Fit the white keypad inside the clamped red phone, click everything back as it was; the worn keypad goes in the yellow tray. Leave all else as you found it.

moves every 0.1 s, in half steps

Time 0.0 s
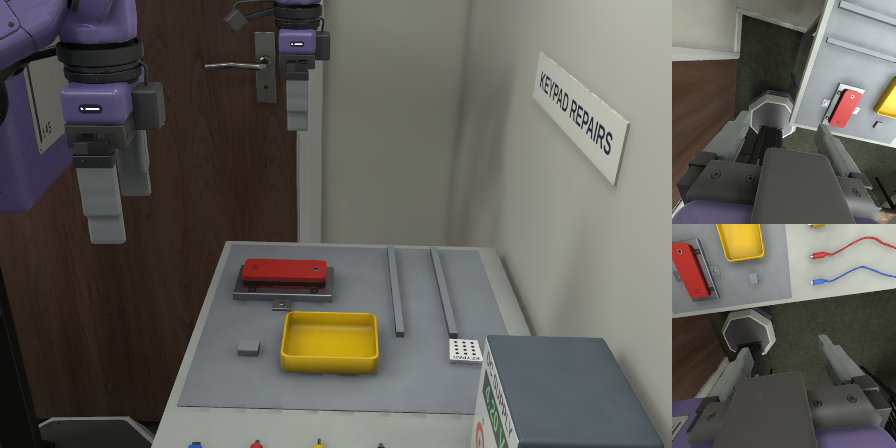C526 R450567391500600500503500400094e383548356 L487572487500600500504500400094e425498540

hold
B503500506
B510500520
L502500502 B517501535
R507502505 L507504505 B520501540
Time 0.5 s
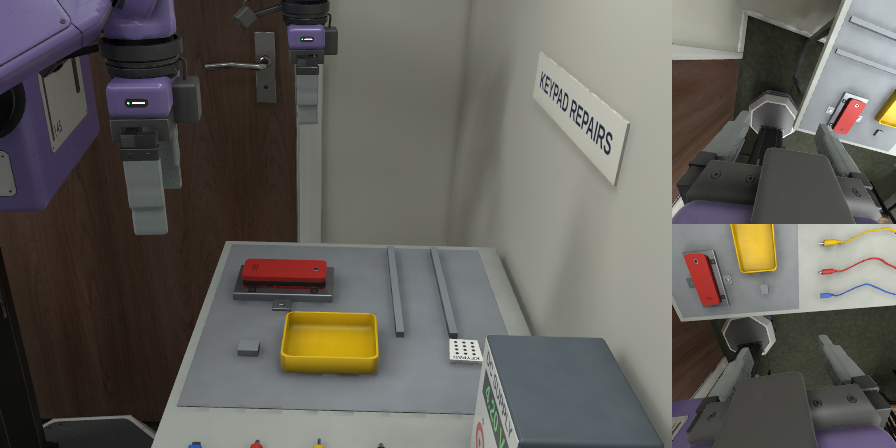C526 R458567395501600500509500400094e393548357 L489572493501600500509500400094e425498543

B515500529
hold
L491494495
R487496492
hold
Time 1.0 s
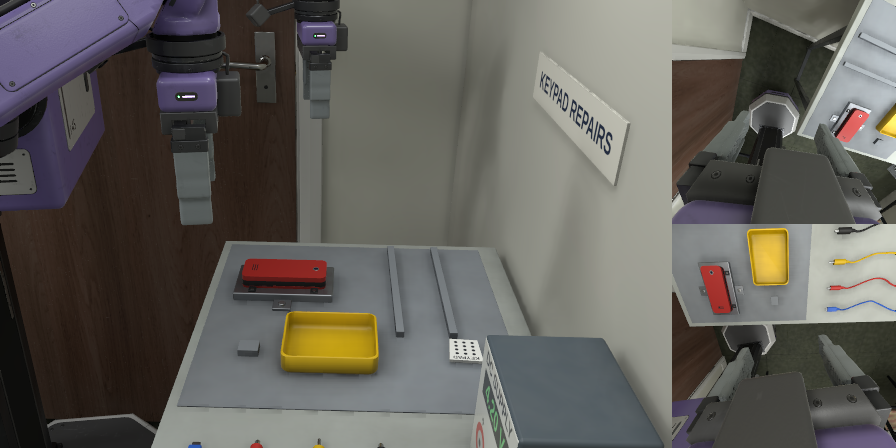C526 R466567401500600500514500401094e404548359 L493572500500600500514500401094e426498547

hold
hold
hold
hold
hold
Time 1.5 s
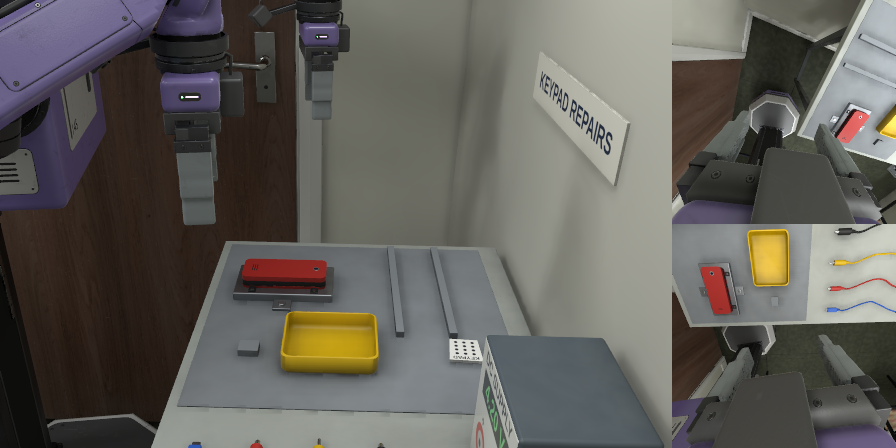C526 R467567401500600500514500401094e404548359 L494572500500600500514500401094e426498546

hold
hold
R506506515500502500466 L499500510
R512512532 L496500520
R523524559500506500500 L494498535
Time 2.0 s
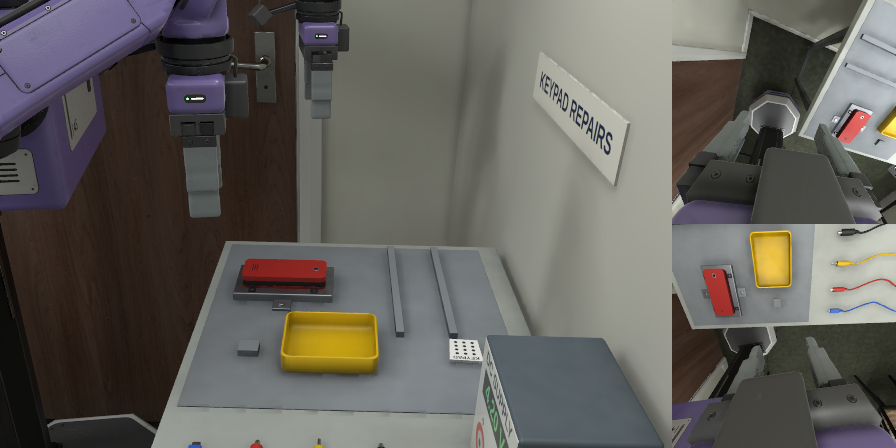C526 R468568404500600500513500401060e405548359 L493572502500600500514500401094e426497547

R534532583500506500500 L494500550
R542540602500508500500e596516522 L493500558e489488523
R547544611500508500500 L492500562e485488540
R546546615500510500500 L491500559
R547550613500510500500 L491498559
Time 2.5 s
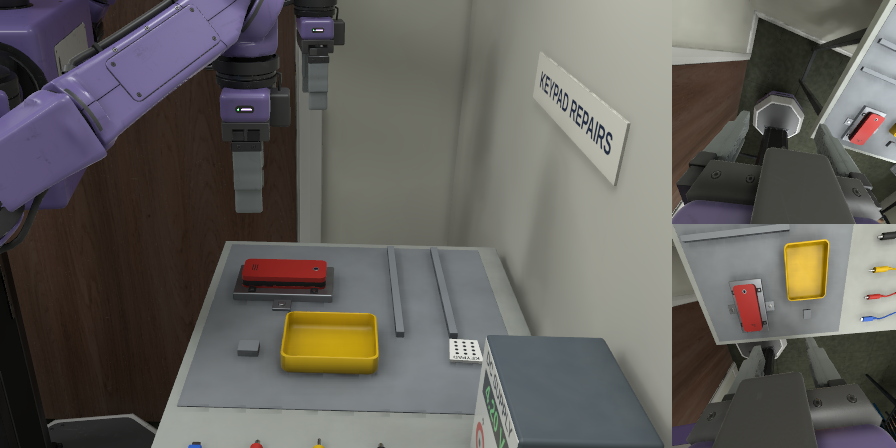C526 R476576423499600500507500400060e425552364 L492572512500600500514500401094e423495555

R543562606500508498500 L491500559
R539578595500508498500e575536546 L493500560
R529594574502508498500e552544535 L491500557
R520600551502510498500e531548524 L491500555
R511590528e511540511 L492500547
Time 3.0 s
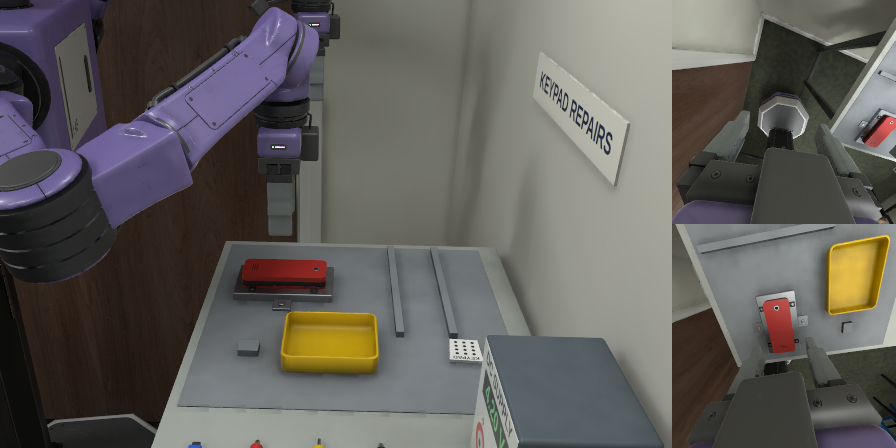C526 R484595442500600499500499400060e440558373 L490572526500600500514500401094e419493563

R506568513502506498500e501532506 L493500537
R501538506e496516500 L497498522
R500518502
R500506500500500500500
hold
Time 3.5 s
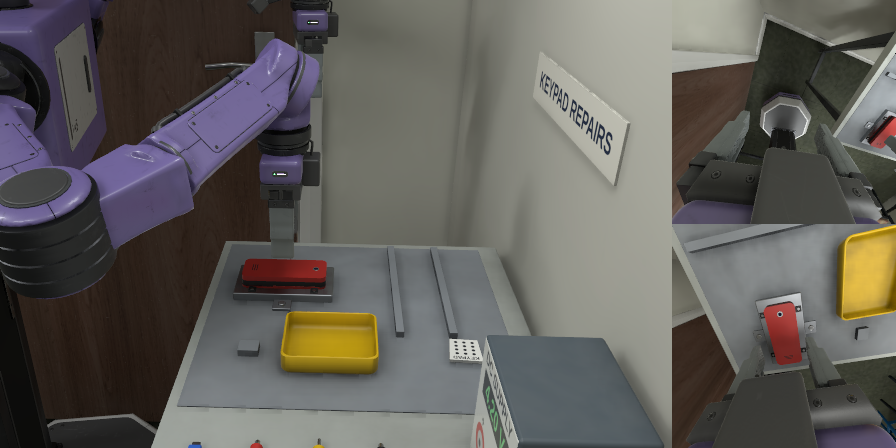C526 R484602443500600500498500400060e440562373 L490572530500600500514500401094e418493566

hold
hold
R498508500
R498520498
R498532498
R498540498500502500500
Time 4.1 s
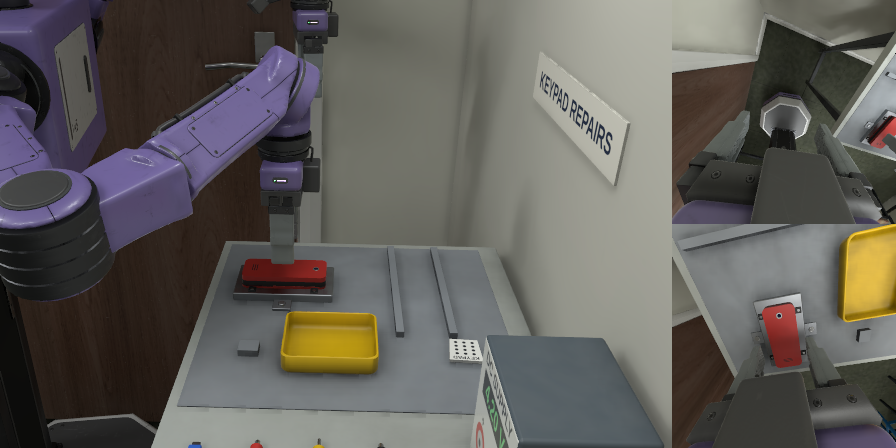C526 R484604443500600500498500400060e440563373 L490572530500600500514500401094e418493566

R500540500
R500536500
R500526500
R498518500
R500510500
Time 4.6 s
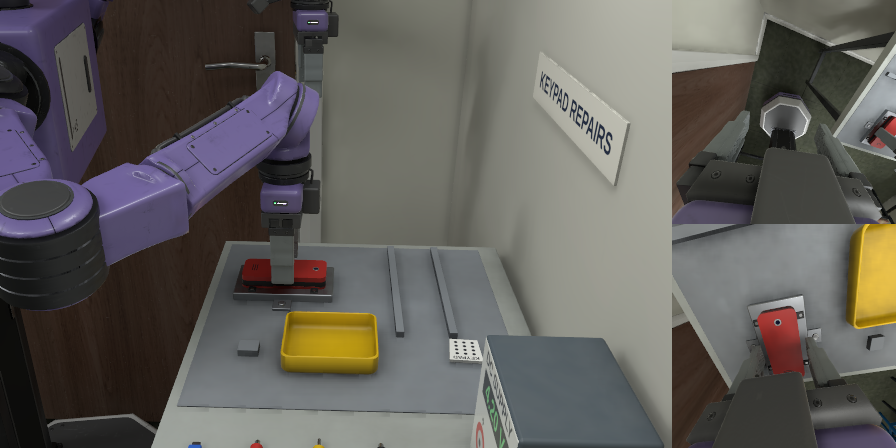C526 R484611443500600500498500400060e439565373 L490572530500600500514500401094e418493566

hold
hold
hold
R500500500500500500476
hold
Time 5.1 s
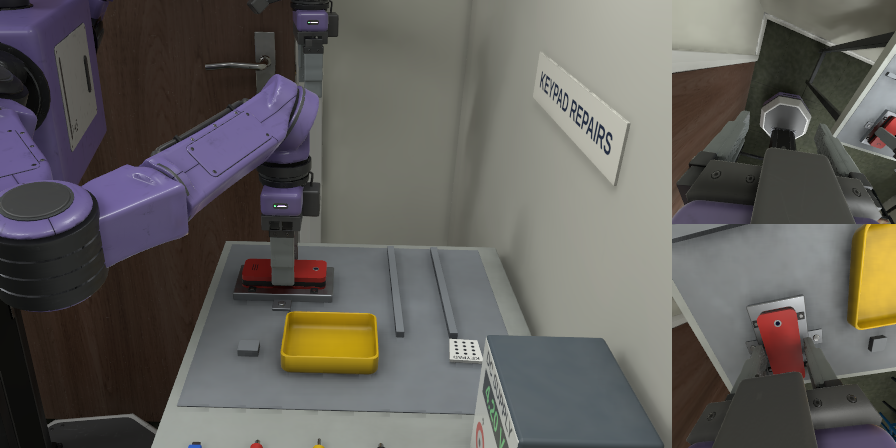C526 R484612443500600500498500400047e439565373 L490572530500600500514500401094e418493566

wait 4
R500494500
R500486500
R500476500
R500466502e505498505
R506470519e520498515
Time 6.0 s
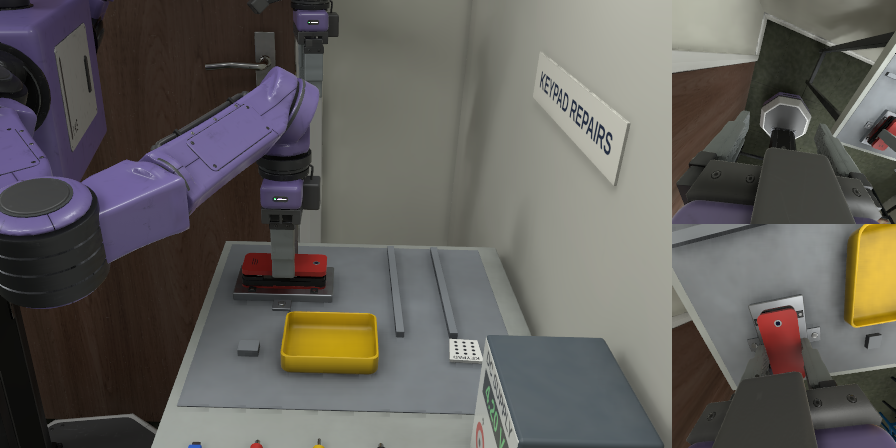C526 R484609443500600500497500400047e439564373 L490572530500600500514500401094e418493566

R515478540e538506531
R528486568e560508552
R533496589e572514571
R535514595e569520577 L500500502
R533530591e557526574
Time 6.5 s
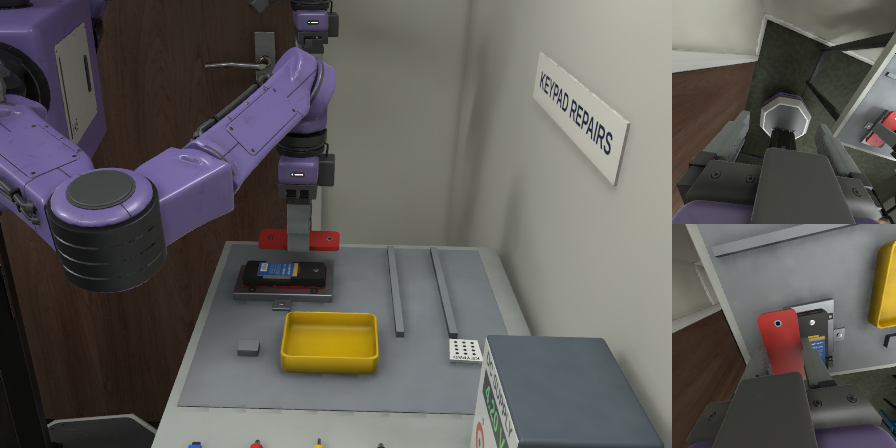C526 R490607456499600500498499400047e451566384 L490572530500600500514500401094e418492566

R524544565e536532555
R513552540
R506546517
R501536504
R500524500
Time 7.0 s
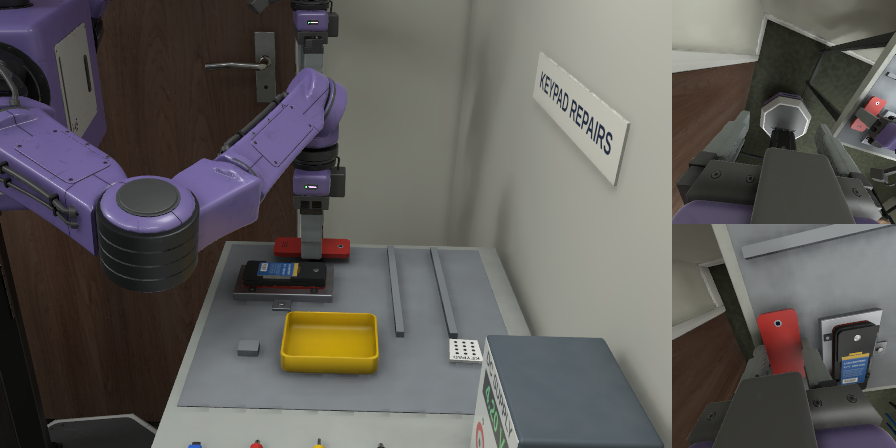C526 R493616465500600500498500400047e455572391 L490572530500600500514500401094e418492566

R500516500
hold
hold
hold
R498500500500500500511
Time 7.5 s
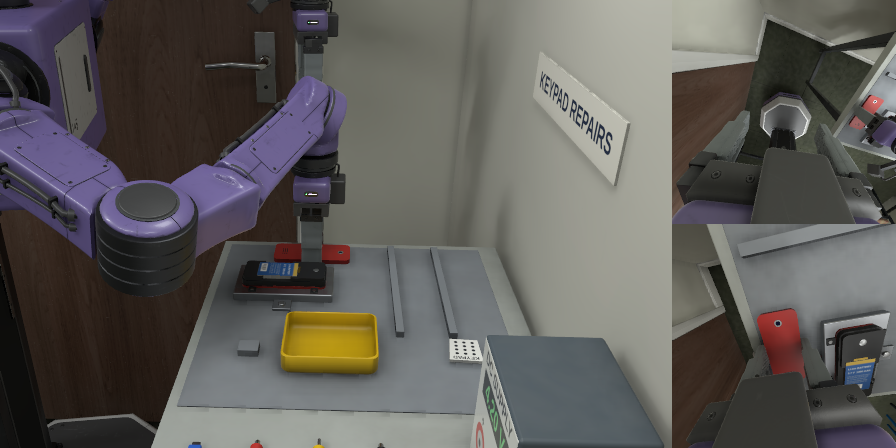C526 R493618465500600500498500400047e455573391 L490572530500600500514500401094e418492566

hold
hold
R500500500
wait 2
R500490500
R500478500
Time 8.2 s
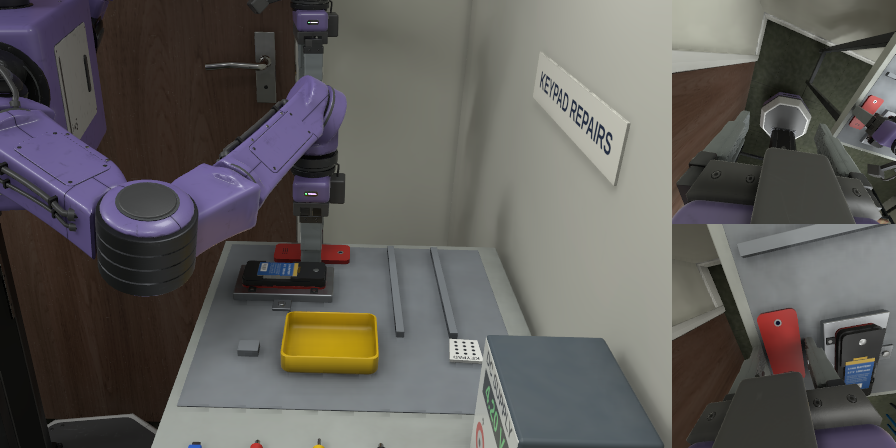C526 R493618465500600500498500400058e455572391 L490572530500600500514500401094e418492566

R497458494
R490444483e496472483
R476442453e475468457
R463452425500500500488e452472434
R454472404e430474417
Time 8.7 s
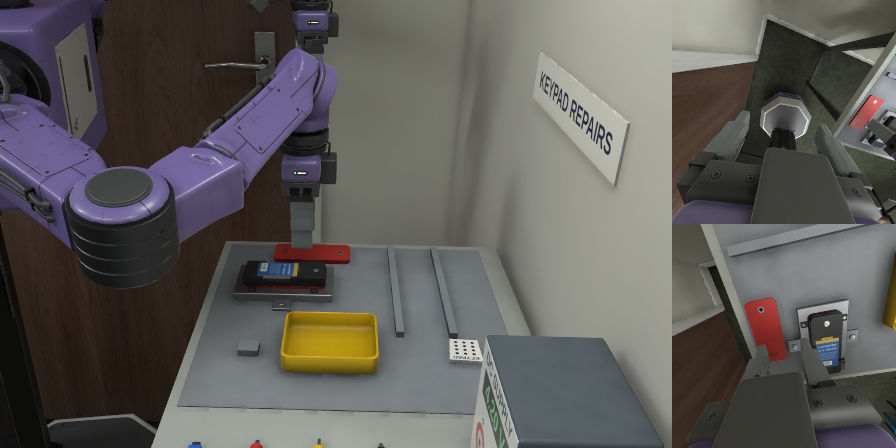C526 R489607457500600500498500400046e452567385 L490572530500600500514500401094e418493566

R452492401e420480417
R460506418e429488437
R471514444
R484514470
hold
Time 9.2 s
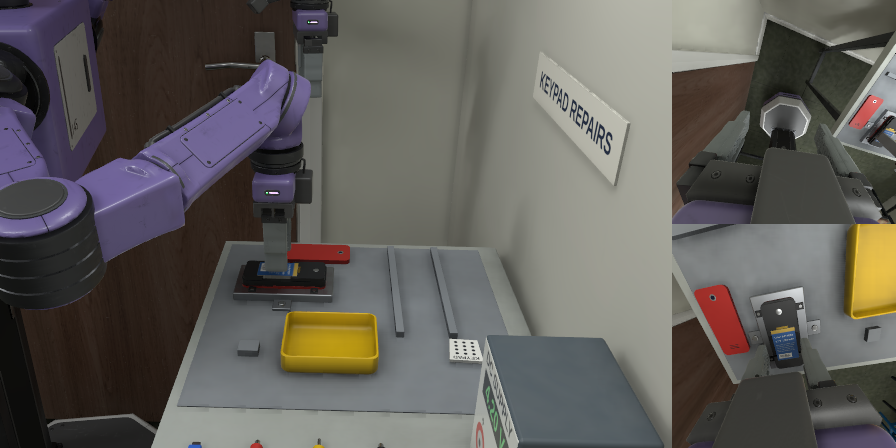C526 R482608443500600500498500400046e439564372 L490572530500600500514500401094e418492566

hold
hold
hold
R500508500
R500516500
R500522500
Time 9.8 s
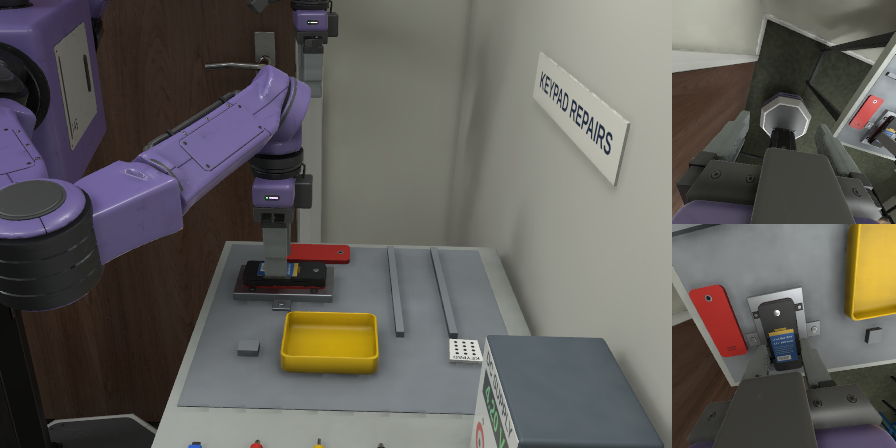C526 R482610443500600500498500400046e438564372 L490572530500600500514500401094e418492566

R500520500
R500514500
hold
hold
hold
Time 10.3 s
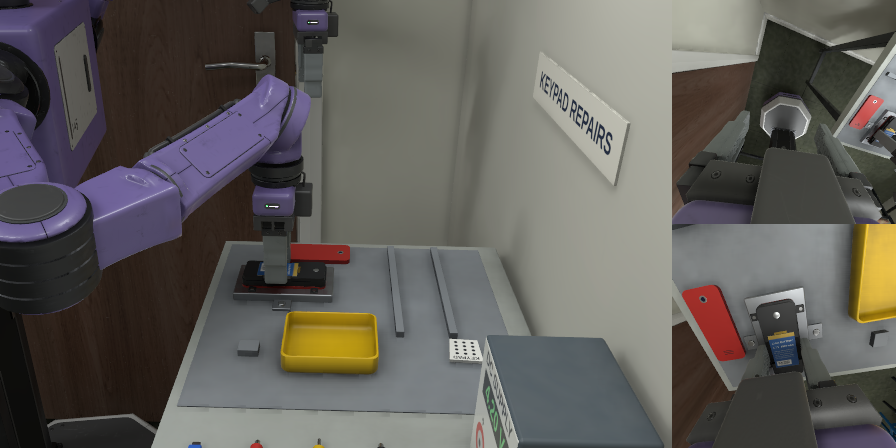C526 R482612443500600500498500400046e438565372 L490572530500600500514500401094e418492566

R500500500500500500483
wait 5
R500496500
R500490500
R500482500
R498474498
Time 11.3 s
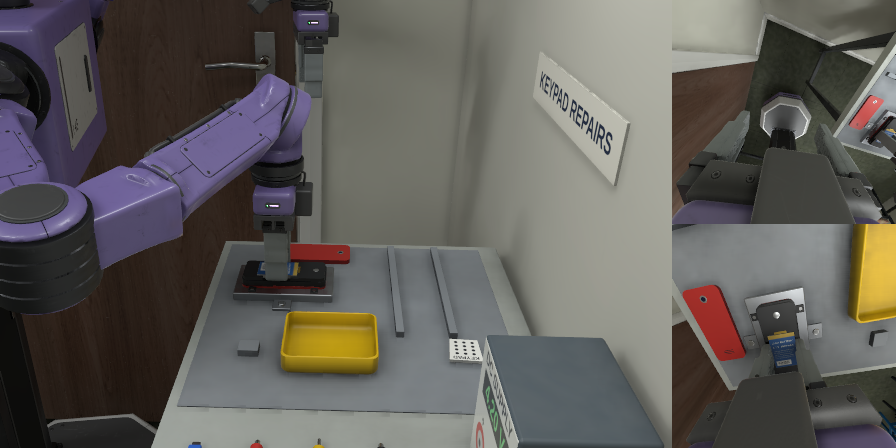C526 R482612443500600500498500400033e438565372 L490572530500600500514500401094e418493566

R492468487
R482470470
R471478444
R461490425
R456512418
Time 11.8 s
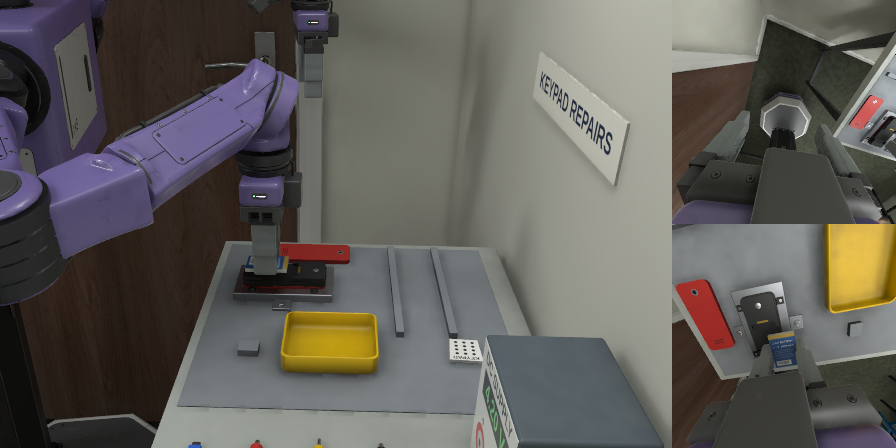C526 R478606435500600500498500400033e430560366 L490572530500600500514500401094e418492566

R457532422
R469546444
R482552468
R492546487
R497536496
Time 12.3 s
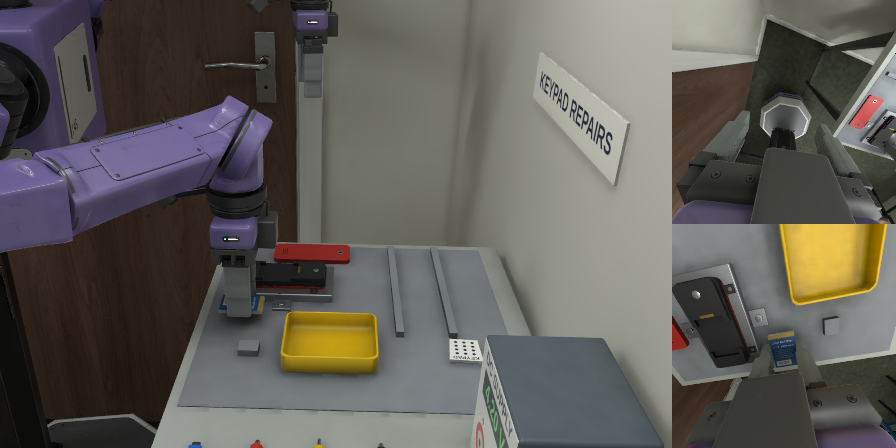C526 R472615424500600500498500400033e417555361 L490572530500600500514500401094e418492566

R500522500
R500514500
hold
hold
hold
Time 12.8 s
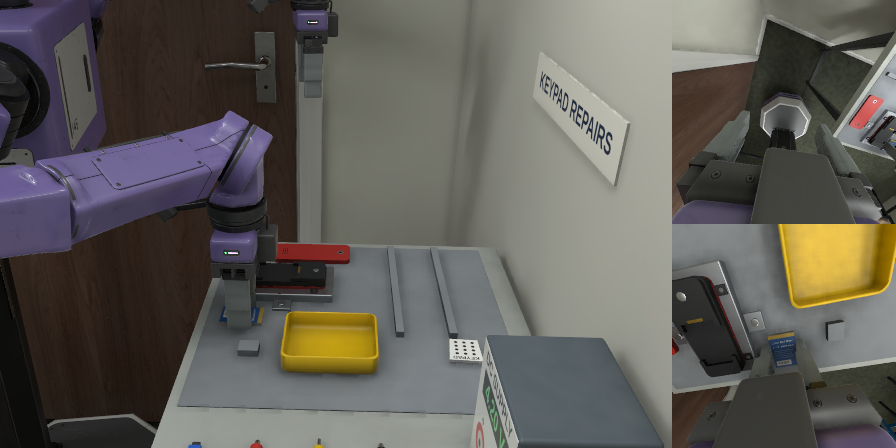C526 R472618424500600500498500400033e417556361 L490572530500600500514500401094e418492566

R500500502500500500511
hold
hold
R500500500
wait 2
R500490500
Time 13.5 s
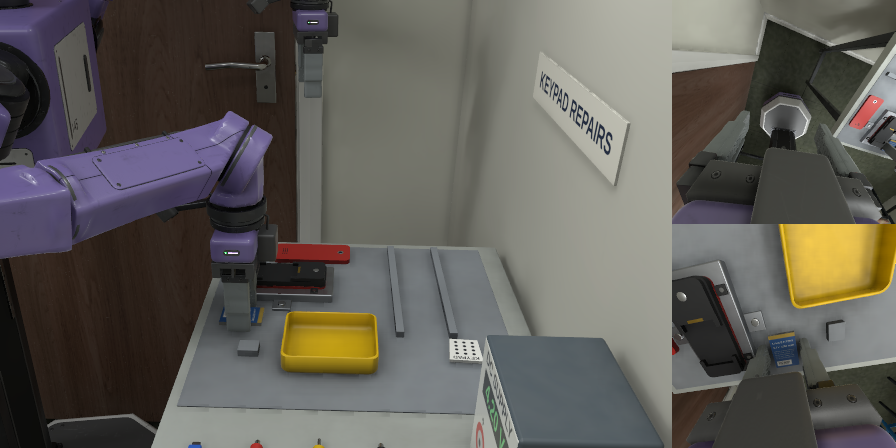C526 R472618424500600500498500400044e417556361 L490572530500600500514500401094e418492566

R500478500
R503458504
R508446515
R525444539
R542452564500500500516e586536535
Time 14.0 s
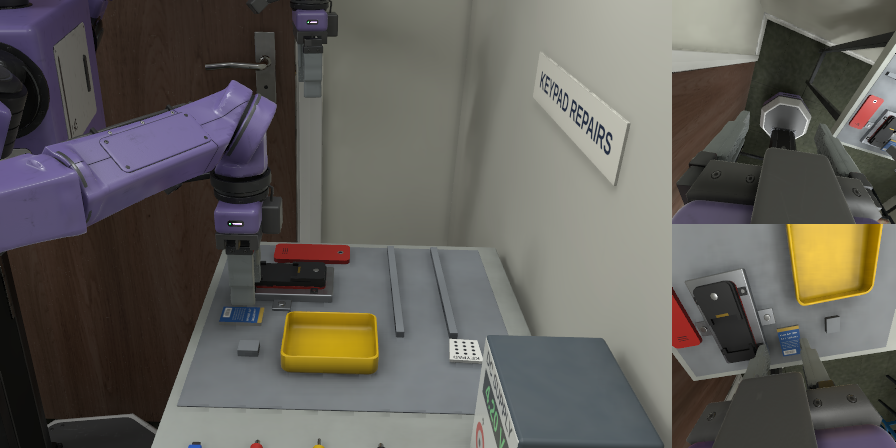C526 R474609428500600500497500400047e419556362 L489572530500600500514500401094e418492566

R554470581e605544547
R556490586e602544555
R546506570e578538550
R530514548e552528539
R515514524e524514519
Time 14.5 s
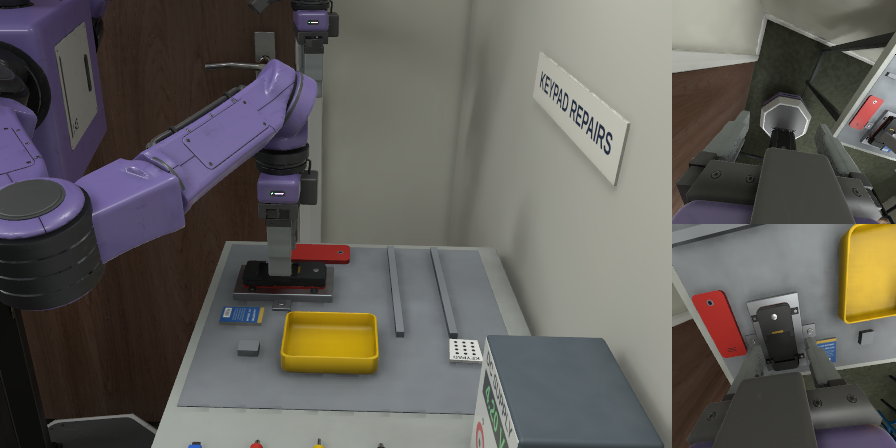C526 R484608442500600500498500400060e438564372 L490572530500600500514500401094e418492566

R505508511
hold
hold
hold
R500510500
R500522500
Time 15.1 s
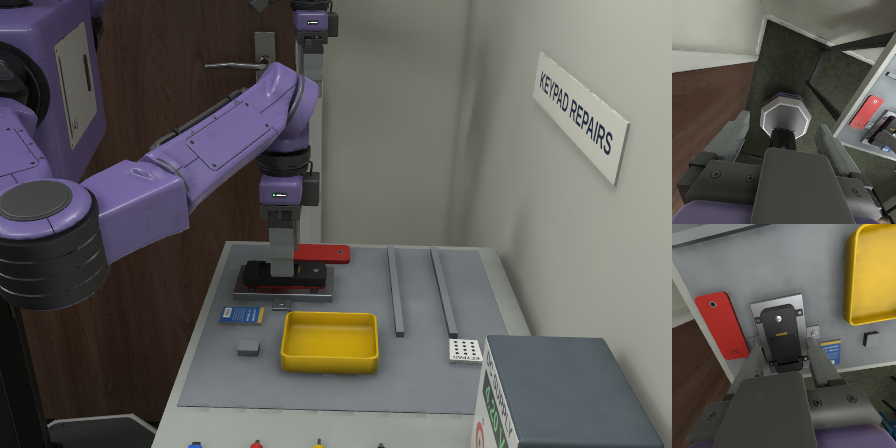C526 R484608443500600500498500400060e439565373 L490572530500600500514500401094e418492566

R500530500
R500528500
R500520500
hold
R500504500
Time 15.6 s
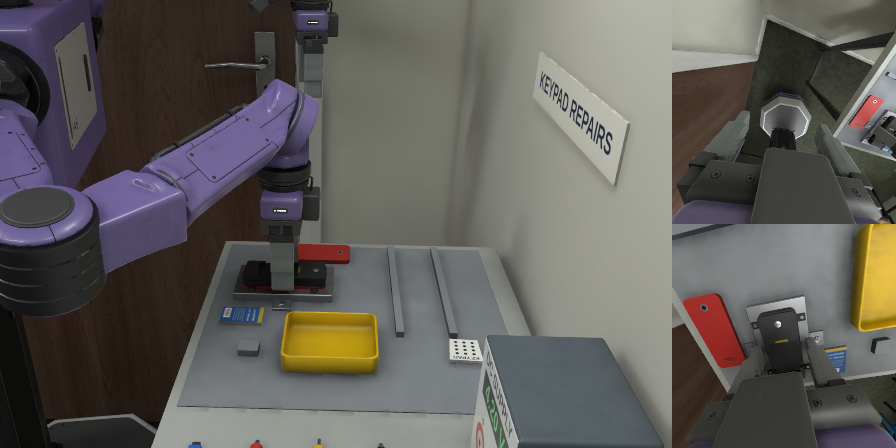C526 R484613443500600500498500400060e439566373 L490572530500600500514500401094e418492566

hold
hold
R500500500500500500476
hold
hold
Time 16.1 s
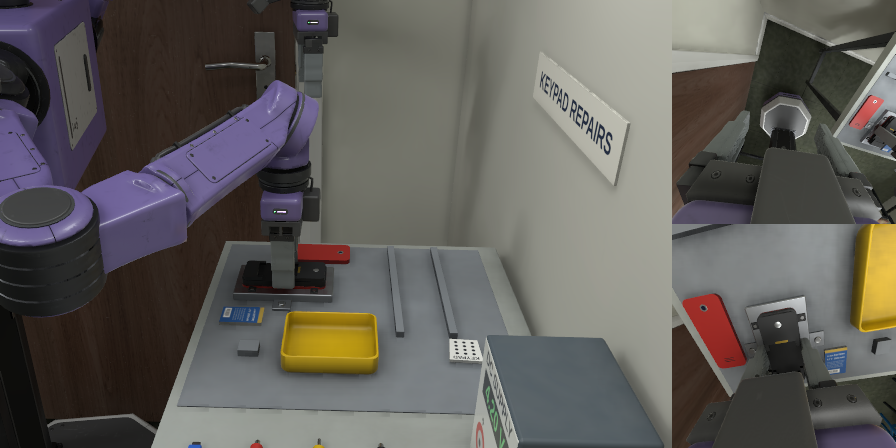C526 R484614443500600500497500400047e439566373 L490572530500600500514500401094e418492566

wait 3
R500490500
R500482500
R500468500
R504456500
R521456509e522494515
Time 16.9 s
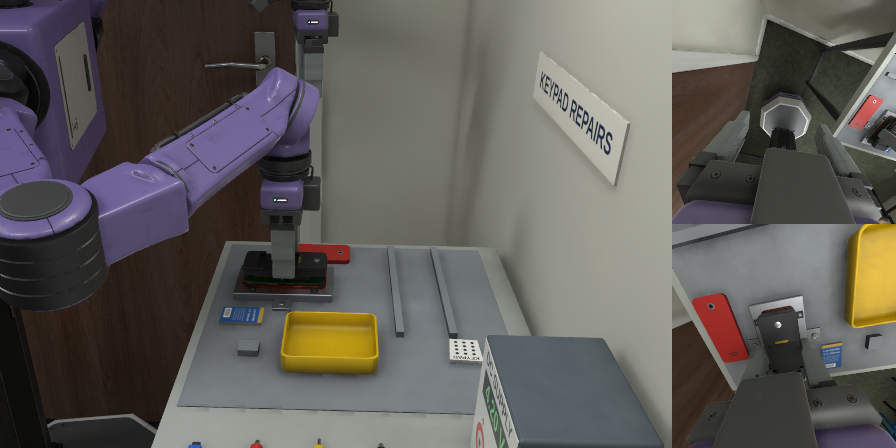C526 R485609443500600500497500400047e439565373 L490572530500600500514500401094e418492566

R546470518e537508529
R575484527
R597490534
R608496538
R612498540e567512579
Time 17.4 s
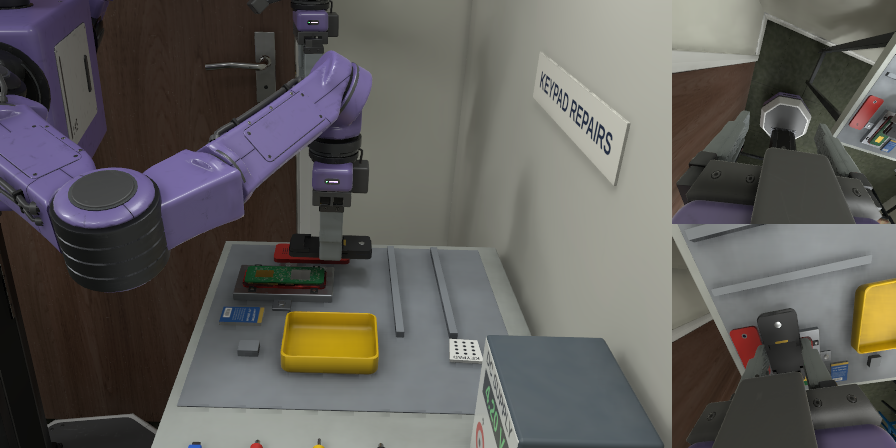C526 R502606449499600500498500400047e450566382 L490572530500600500514500401094e418492566

R614500540e562514584
R614504540e559510590
R612510538e553510593
R604520535e545512592
R579532528
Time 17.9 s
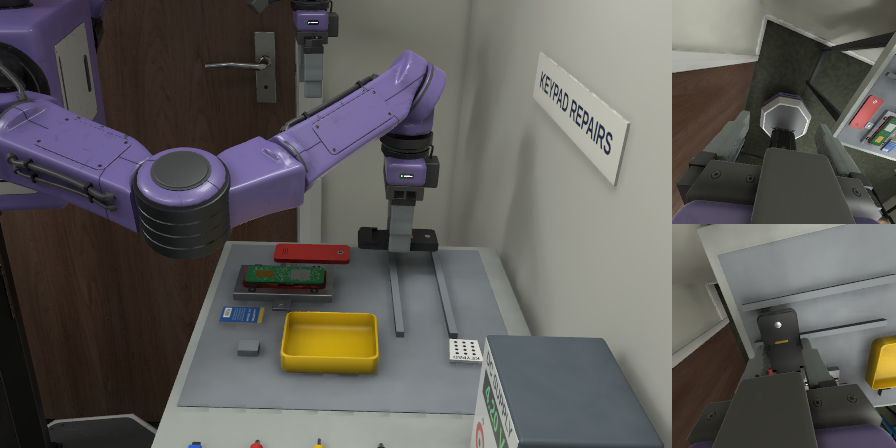C526 R525608457499600500497500400047e462568401 L490572530500600500514500401094e418492566

R552542519
R527542509
R512534503
R504524500
R500516500
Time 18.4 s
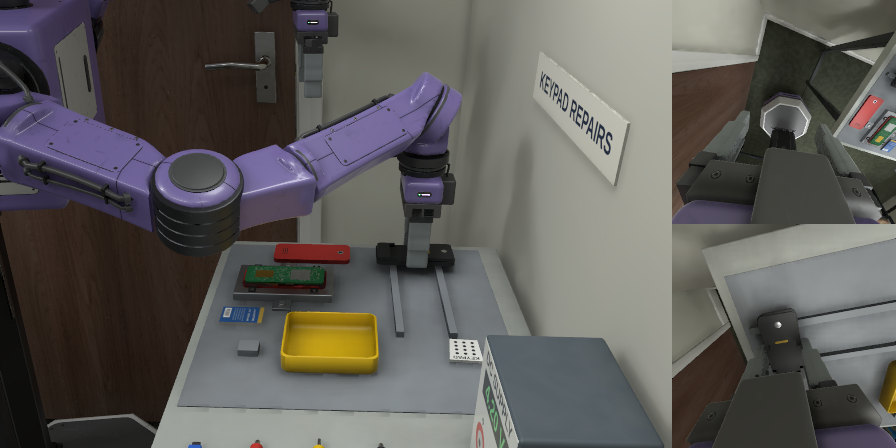C526 R530615459500600500498500400047e464571408 L490572530500600500514500401094e418493566

hold
hold
hold
hold
R500500500500500500511
hold
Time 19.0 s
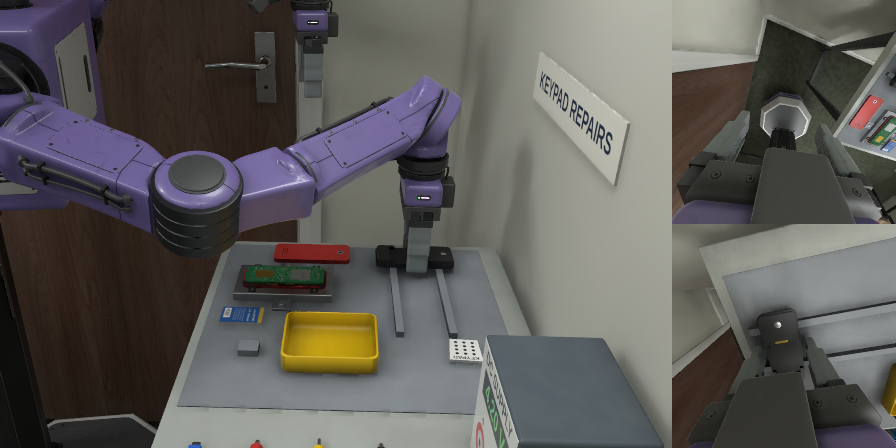C526 R530615459500600500497500400058e464571408 L490572530500600500514500401094e418493566

hold
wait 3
R500490500
R498478498
R487462494e499488488
R469452488e493488473
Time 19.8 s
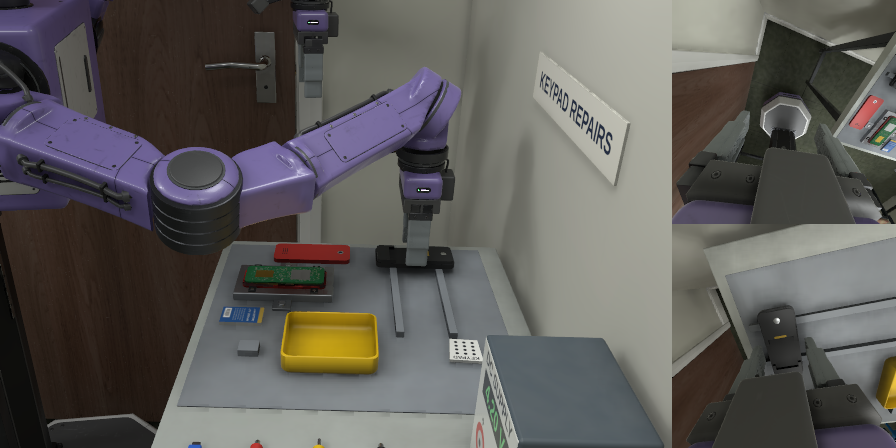C526 R529612458500600500497500400058e464570407 L490572530500600500514500401094e418493566

R440454480
R411464469500500500496
R388480460e450490403
R376490456e440492402
R372498456e435490407
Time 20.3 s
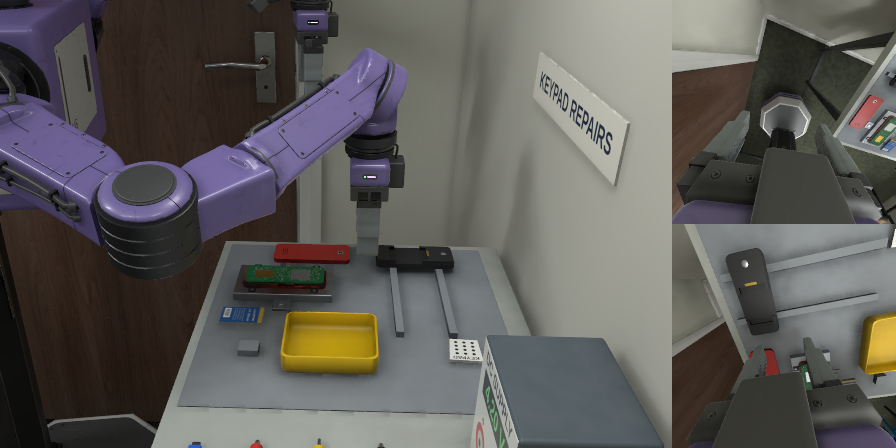C526 R512606452501600500498500400054e457568391 L490572530500600500514500401094e418493566

R374502458e430488413
R378506459e429488423
R388512462e430490433
R413520471
R442524481
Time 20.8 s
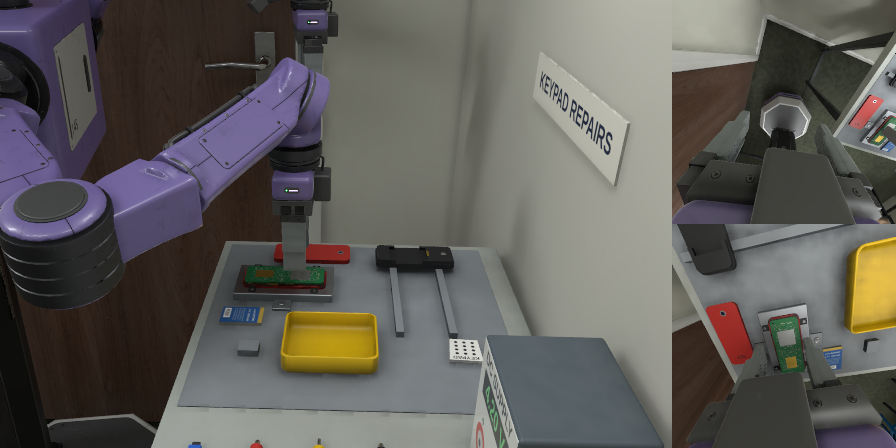C526 R487608444501600500498500400054e442566375 L489572530500600500514500401094e418493566

R469520490
hold
hold
hold
hold
R500508500
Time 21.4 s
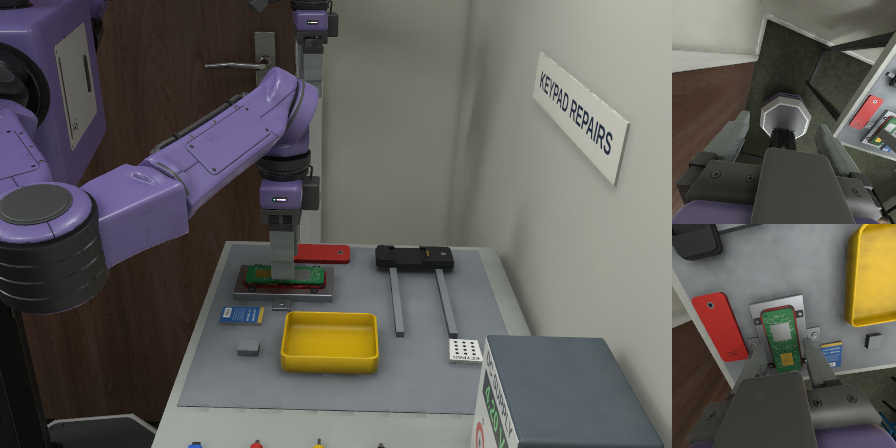C526 R484610443500600500498500400054e439566373 L490572530500600500514500401094e418493566

R500518500
R500524500
R500522500500498500500
R500514500
hold
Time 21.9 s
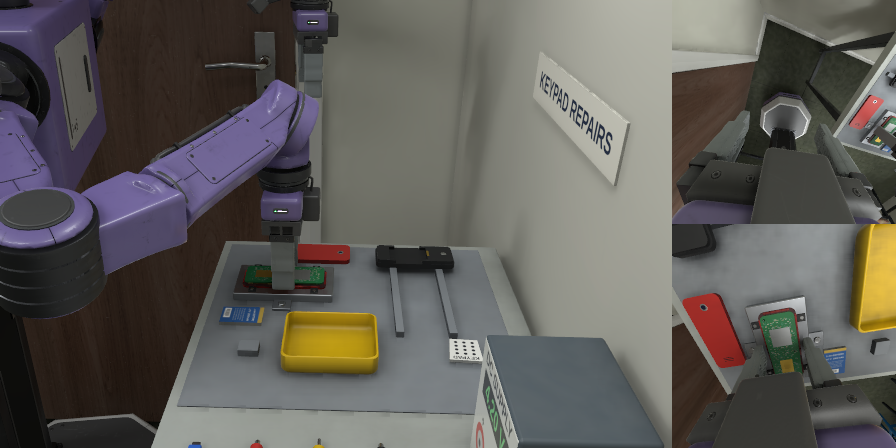C526 R484614443500600500498500400054e439567373 L490572530500600500514500401094e418493566

hold
hold
R500500500500500500484
hold
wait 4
R500496500
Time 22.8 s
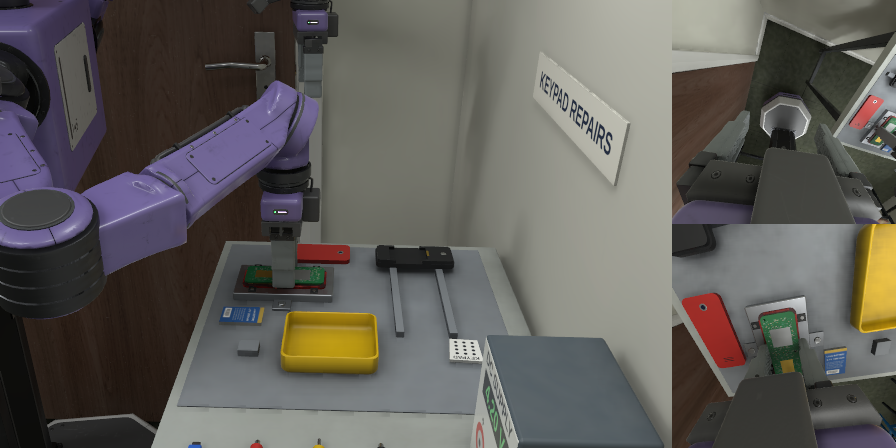C526 R484614443500600500498500400041e439567373 L490572530500600500514500401094e418493566

R500492500
R500484500
R502478500
R514468500
R532464500
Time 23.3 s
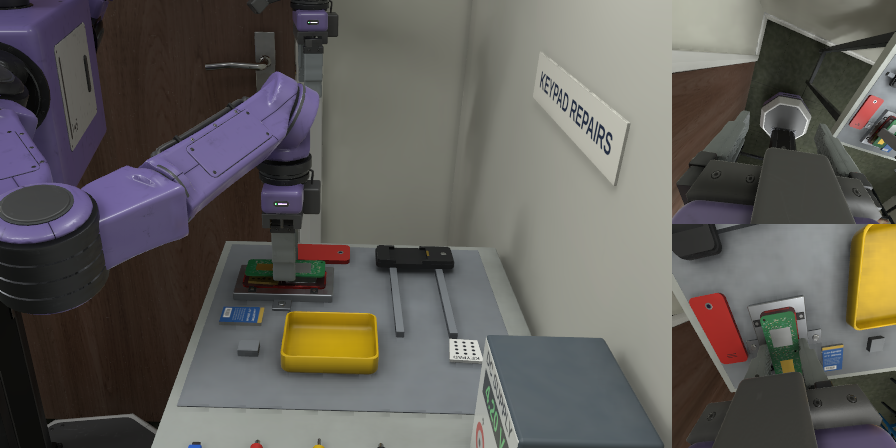C526 R485610443500600500498500400041e439565373 L490572530500600500514500401094e418493566

R563468500e533502526
R591478499e545512540
R609488497e552512549
R617494496e554514555
R619500497e553510559
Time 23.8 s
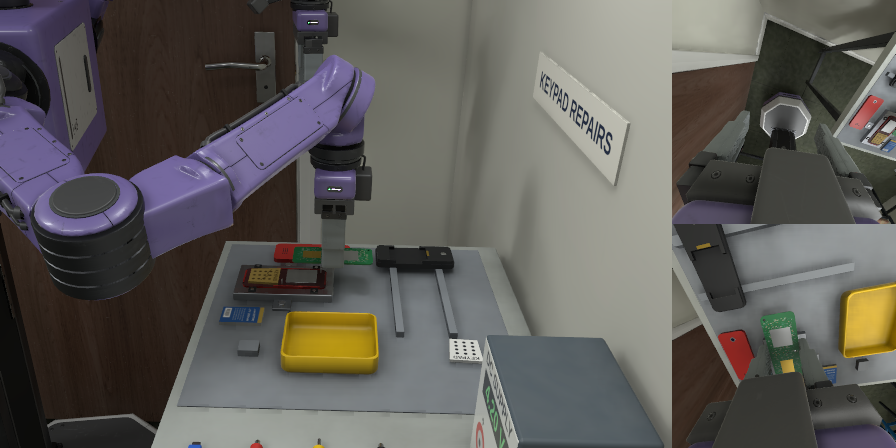C526 R503606442499600500498500400041e448567381 L490572530500600500514500401094e418493566

R621502497e554514567
R617512498
R609522497
R585536498
R557544499
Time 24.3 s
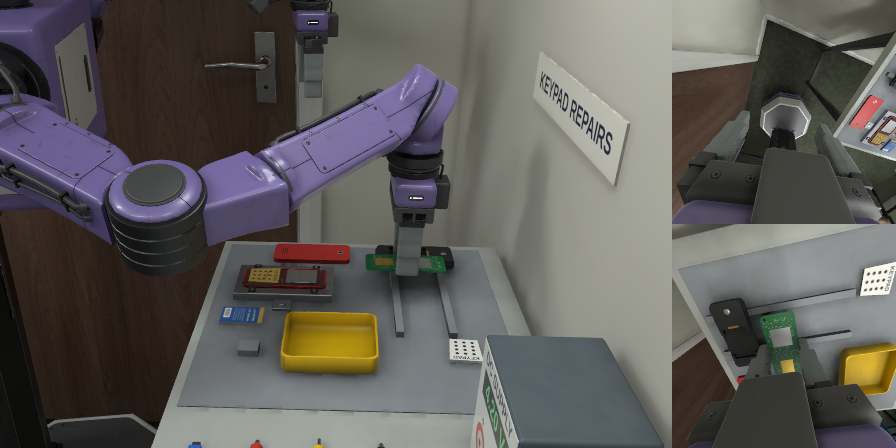C526 R526609442499600500498500400041e459569395 L490572530500600500514500401094e418492566

R528544499e505524521
R510536499
R502524498
R500514500
R500508500
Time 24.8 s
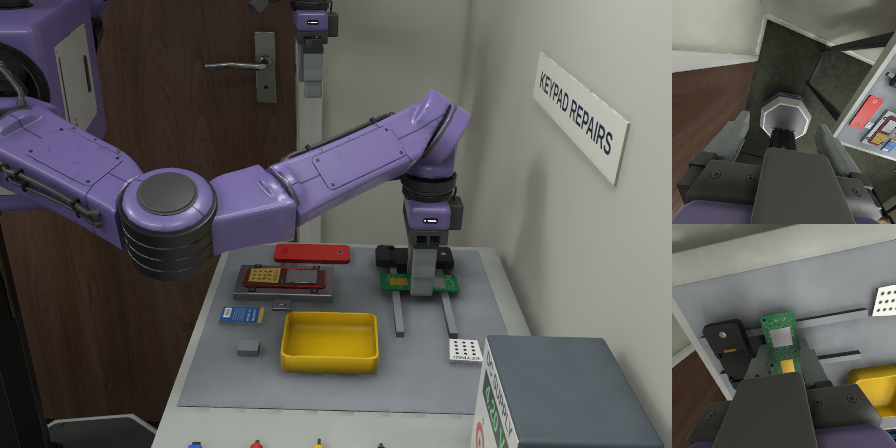C526 R530616442500600500498500400041e459572398 L490572530500600500514500401094e418493566

hold
hold
R500502500500500500511
hold
hold
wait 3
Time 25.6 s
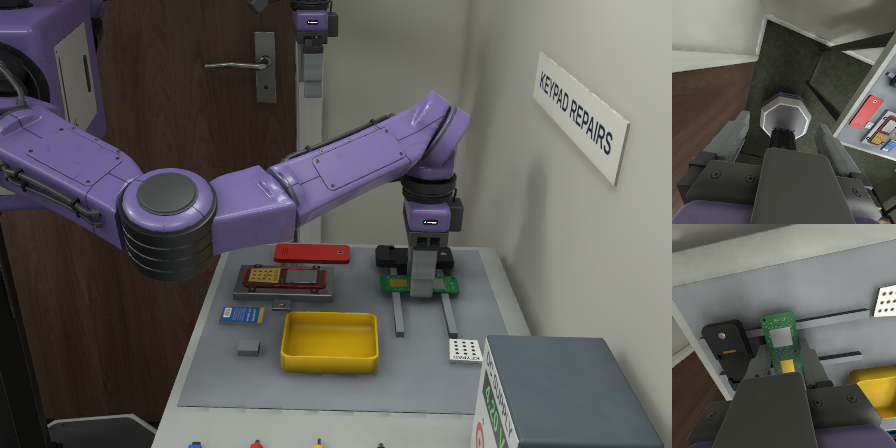C526 R530616442500600500498500400053e459572398 L490572530500600500514500401094e418493566

hold
hold
R498498500
hold
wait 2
R500490500
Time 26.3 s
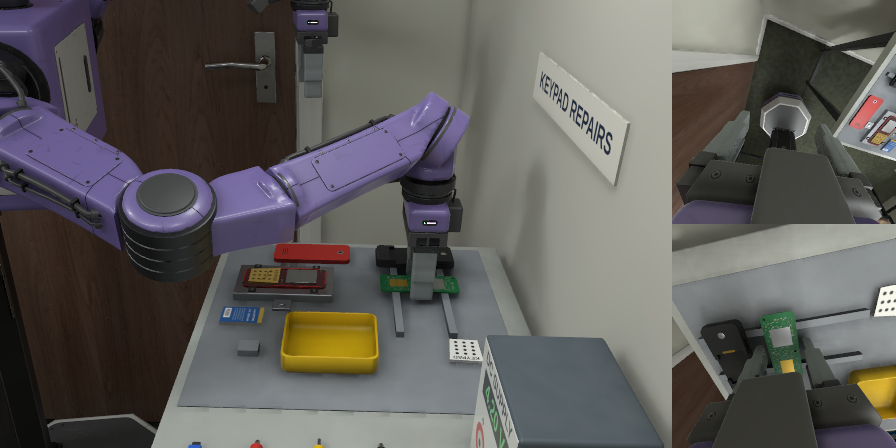C526 R530616442500600500498500400052e459572397 L490572530500600500514500401094e418493566

R498478500
R486458500
R466446500e491480475
R429448503e474480450
R395462503500500500496e456488432
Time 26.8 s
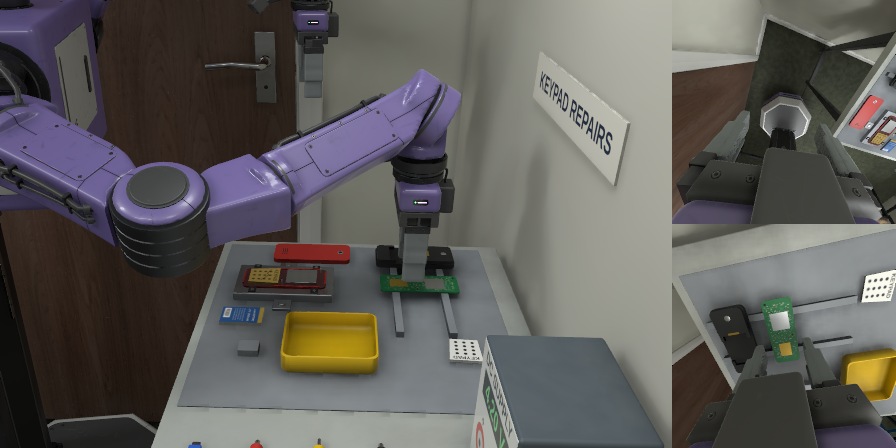C526 R525608442500600500498500400052e458569393 L490572530500600500514500401094e418493566

R371480502e445486423
R359492503e439486424
R357498502e438482430
R356500504e435486436
R358506505
